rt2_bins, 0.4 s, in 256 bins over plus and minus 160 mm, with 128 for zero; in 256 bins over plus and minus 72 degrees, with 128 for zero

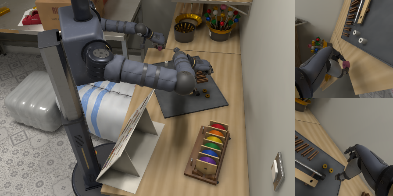R 610 -57 165, 26 1 -97, 96 4 26, 58, tips 15 -3 124, 15 96 126, 6 43 74, -10 40 66, -21 39 59. L 504 385 83, 19 43 -88, -91 41 0, 11, tips 15 -29 124, 16 -64 125, 6 -45 63, -10 -43 56, -22 -42 51. Base. Camera 23 -1142 1170, 17 70 -69, 96 -28 -4

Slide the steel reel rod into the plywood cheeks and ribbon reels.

0 128 127 128 128 128 128 101 128 128 128 128 128 128 128 128 128 128 128 128 128 128 128 128 127 127 128 128 128 255 128 128 128 128 128 128 128 128 128 128 128 128 128 128 128 128 128 144
